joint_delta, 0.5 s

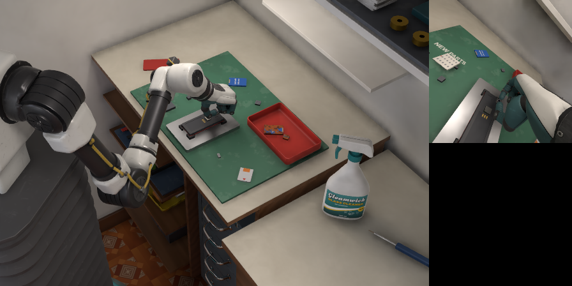R joints 9 13 105 -9 -84 36, 467 -355 939, 0 0 -100, 81 -59 0, 1, tips 18 34 106, 19 56 108, 6 44 67, -10 41 60, -21 40 54. Torso joints 442. Base. Camera -716 -800 2172, 64 25 -73, 35 -94 -1

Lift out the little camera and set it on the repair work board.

R499504504504497501499t499501499i500497498m500500501r500500501l500500500 B500500500
